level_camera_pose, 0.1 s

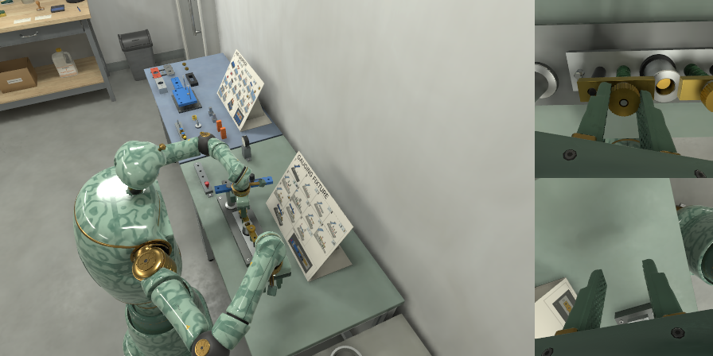R -5 1041 552, 0 100 0, -96 0 -27, 38. L -115 1138 931, -1 100 0, 15 0 -99, 27. Base. Camera 1252, -1 71 70, 100 2 0
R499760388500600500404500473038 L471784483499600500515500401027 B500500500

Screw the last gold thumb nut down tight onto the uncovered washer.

L471784483500600499470499405000
